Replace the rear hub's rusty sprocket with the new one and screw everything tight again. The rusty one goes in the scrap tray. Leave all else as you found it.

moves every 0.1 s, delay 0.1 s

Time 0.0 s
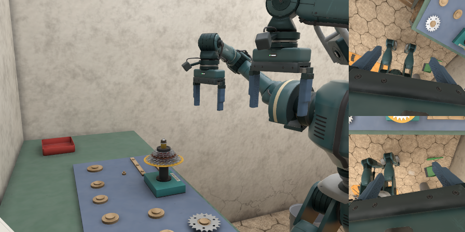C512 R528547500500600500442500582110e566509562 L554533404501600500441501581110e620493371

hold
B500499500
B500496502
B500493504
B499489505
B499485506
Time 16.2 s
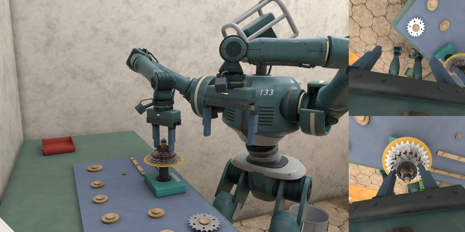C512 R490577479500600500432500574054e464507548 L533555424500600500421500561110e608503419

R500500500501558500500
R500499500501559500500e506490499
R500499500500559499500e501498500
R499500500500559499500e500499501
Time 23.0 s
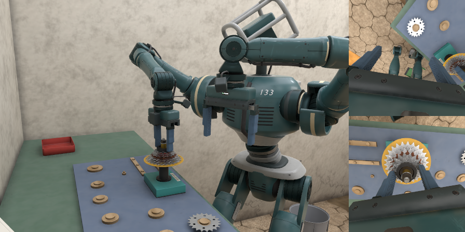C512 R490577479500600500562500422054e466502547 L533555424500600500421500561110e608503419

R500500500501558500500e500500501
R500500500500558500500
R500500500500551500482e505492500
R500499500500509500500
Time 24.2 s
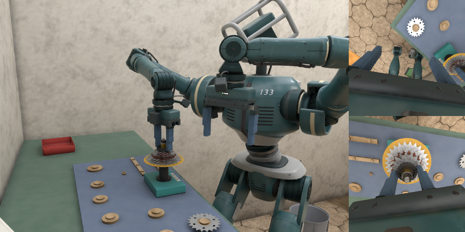C512 R490577479500600500568500426044e463509548 L533555424500600500421500561110e608503419

R500501499499442500500e496507501
R500500499499441500500
R500500499499441500500
R501500499499441499500e501498501
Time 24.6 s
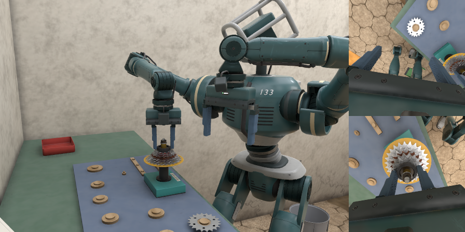C512 R490577479499600500598501518044e461512547 L533554424500600500421500561110e608503419

R501500500499441500500
R501500500499441500500
R501500500499441500500e500500500
R501500500499441500500
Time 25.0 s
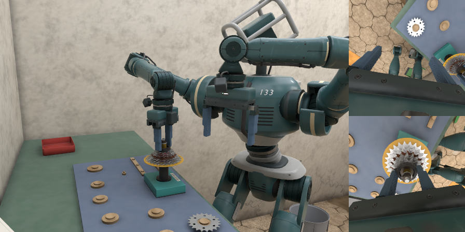C512 R490577479500600500557500582044e461512548 L533555424500600500421500561110e608503419

R501500500499440500500e502497500
R501500500499441500500
R501500500499441500500e500500501
R501499500499441500500
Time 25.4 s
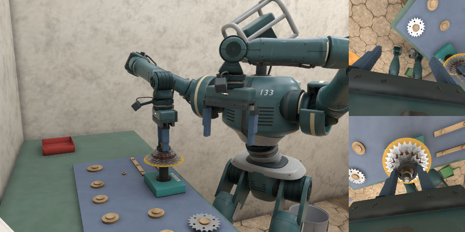C512 R490577479500600501461499592044e461511547 L533555424500600500421500561110e608504419

R501499500499441500500
R500499501499441500500
R500499501500445500500
R500499500500466500500
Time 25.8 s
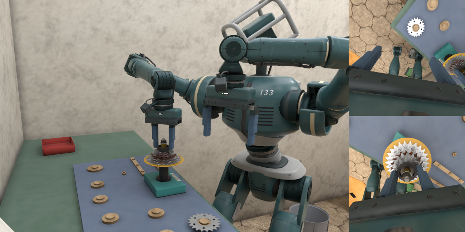C512 R490576479500600500404500527044e460513548 L533555424500600500421500561110e608503419

R500499500500488500500
hold
hold
R500500500500500500540
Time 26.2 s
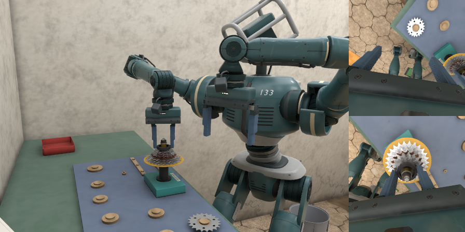C512 R490576479500600500400500497044e460514548 L533555424500600500421500561110e608503419

R500500500500500500540
R500500500500500500540
R500500500500500500533
hold
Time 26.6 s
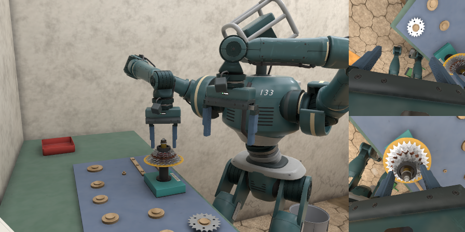C512 R490576479500600500400500496063e460514548 L533555424500600500421500561110e608503419

hold
hold
hold
R500501500
R500506500
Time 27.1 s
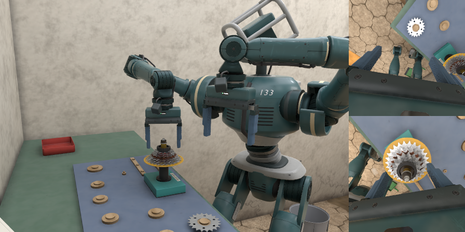C512 R490576479500600500400500496087e460514548 L533555424500600500421500561110e608503419

R500511500
R500512500e501498498
R501511501e502495498
R501506500
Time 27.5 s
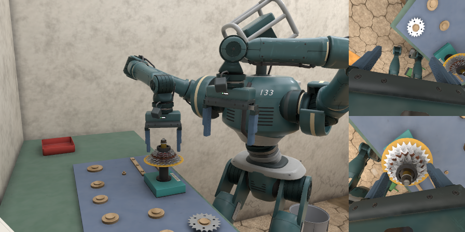C512 R490580479500600500400500497087e460514547 L533555424500600500421500561110e608503419

R500502500
hold
R500500500500500500477
hold
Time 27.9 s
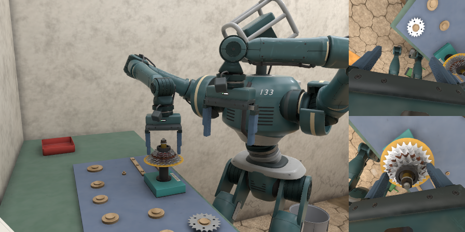C512 R490581479500600500400500496087e460513547 L533555424500600500421500561110e608503419

hold
R500500500
hold
R500498500
R500497500
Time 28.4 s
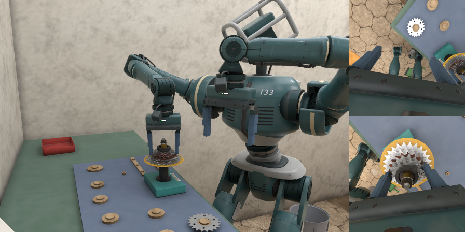C512 R490581479500600500400500496074e460513547 L533555424500600500421500561110e608503419

R500496500
R500497500
hold
hold
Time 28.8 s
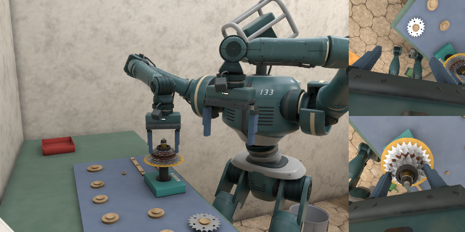C512 R490580479500600500400500496074e460513547 L533555424500600500421500561110e608503419

R500491500
R500481500
R500473500
R499471500
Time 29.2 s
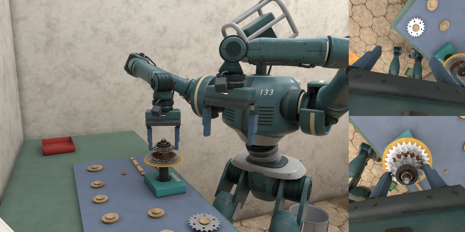C512 R490576479500600500400500497074e461512548 L533555424500600500421500561110e608503419

R496470501501502500500
R490472504501504500500
R474483512500512500500e498504520
R459496519500520501500e494513529
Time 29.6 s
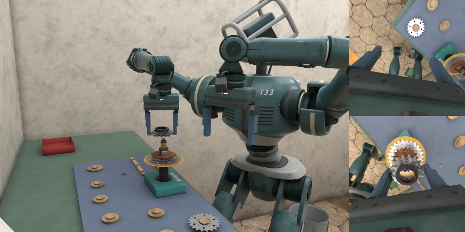C512 R488564480500600500400500499074e463507551 L533555424500600500421500561110e608503419

R452510523500524500500e493518531
R451519523500526500500e493520530
R453528522501526501500
R456533522501526501500
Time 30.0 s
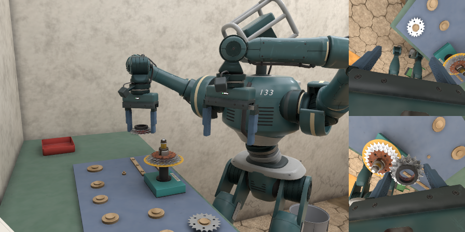C512 R469567489501600500406501533074e460515564 L533554424500600500421500561110e608503419

R457534521500525500500
R457535520500525500500
R461539519500526501500
R467543516500527501500e500507506
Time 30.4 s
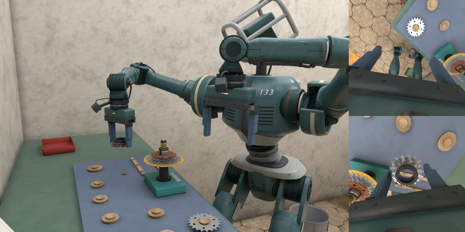C512 R449582499501600500426501567074e459523573 L533555424500600500421500561110e608503419

R480547510500525500500e499501496
R492546503500522500500e498497490
R498537501500516501500e498498489
R500524500500509501500
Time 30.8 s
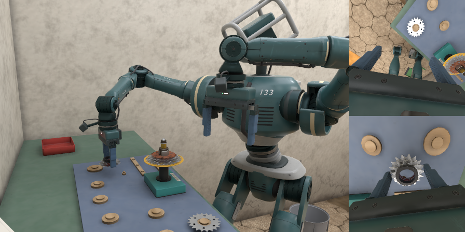C512 R440602503501600500456500590074e458525572 L533554424500600500421500561110e608503419

R501514499
R501510500500501500500
Re500497497
hold
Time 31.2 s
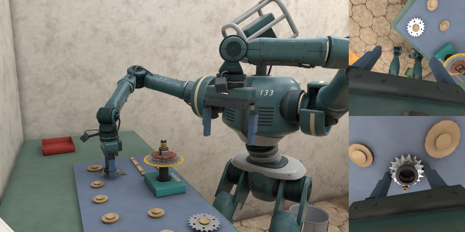C512 R440610503500600500464500593074e458526570 L533555424500600500421500561110e608504419

hold
R500501500
R500502500500500500513
hold
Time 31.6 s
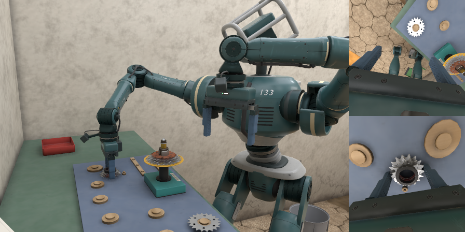C512 R440610503500600500464500593074e458525569 L533555424500600500421500561110e608503419

hold
hold
hold
hold
R500487500 L493509500500504500490
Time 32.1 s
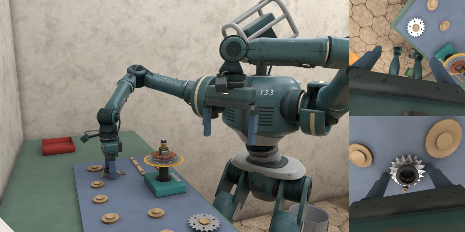C512 R440610503500600500464500593086e458525569 L533555424500600500421500561110e608503419

R501472499500499500509 L486521499500509500500
R507457495 L479532498500515500500
R515449492500499500500 L475540497500518500500
R526449487500498500500 L475546498499519500500e474522497
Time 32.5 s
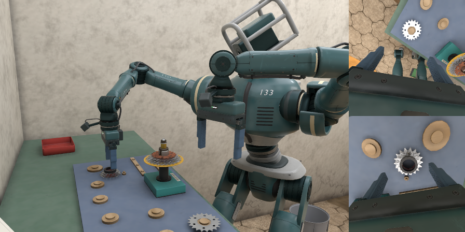C512 R442596502500600500463500593095e459521572 L526565423500600501433500574100e603508417

R535455483500496499500 L479549498499517500500e479523497
R540458481500495499500 L486550499500511501500e484523496
R542460480500495500500 L492547499
R543462479500496500500e509477482 L496536500
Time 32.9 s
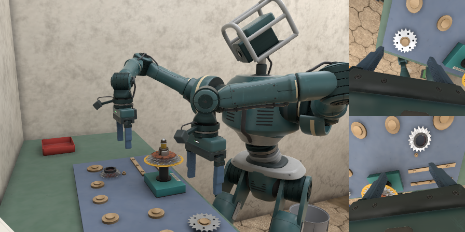C512 R457576495500600500458500591095e463512570 L518587422500600501449500586100e593518416

R545465478501496499500e510477478 L499524500
R548474477500496499500 L500511499
R551484476500496499500 L501504499
R545499479500496499500e507487471
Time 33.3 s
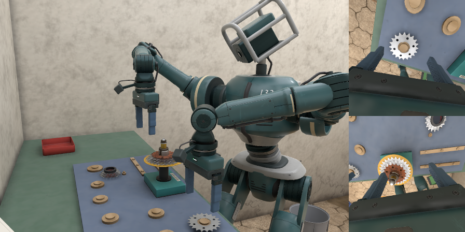C512 R478563485499600500452500588095e467501560 L518596422500600500449499586100e591524415

R535511483500497499500e499501474 L500500500
R519519491e495508483
R507522497
R501514499
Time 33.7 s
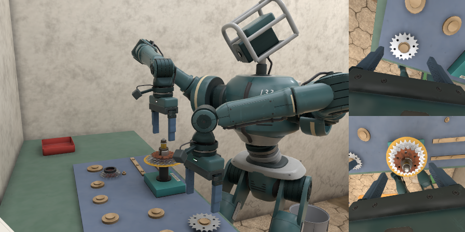C512 R490568479500600501449499586095e469499550 L518596422500600500449499586100e591524415

hold
hold
hold
R500508501 L502510499
R500516501 L504521498
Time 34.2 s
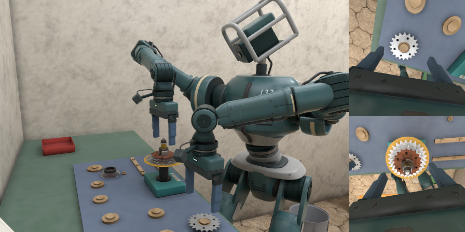C512 R490570479500600500449500586095e468500549 L518596422500600500449499586100e591524415

R500521500 L505527498500499500500
R500521500 L504526499
R500519501 L502522499
R500515501 L501517499
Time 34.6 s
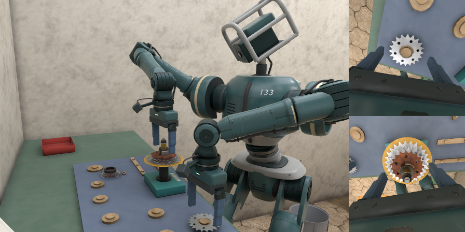C512 R490578479500600500449500586095e467502547 L520606422500600500448500585100e591529413

R500508500 L500509500
R500503500
hold
R500500500500499500476 L500500500500500500472
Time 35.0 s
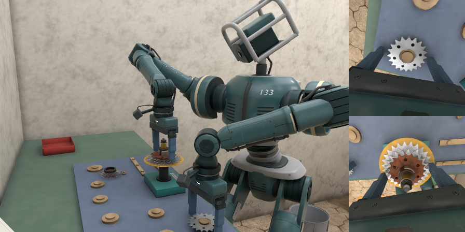C512 R490583479500600500449500586095e466503546 L520610421500600500448500585100e591531413

hold
R500500500500500500500
hold
hold
